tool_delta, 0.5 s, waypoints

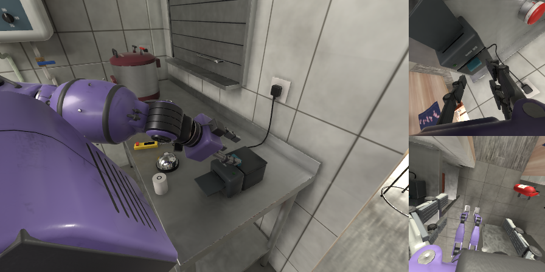R 405 164 173, 0 100 0, 53 0 -85, 128. L 80 340 424, 65 64 41, -22 -35 91, 53. Camera 490, 0 56 83, 100 0 0

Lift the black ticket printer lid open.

R500500500 L500500543500500500500
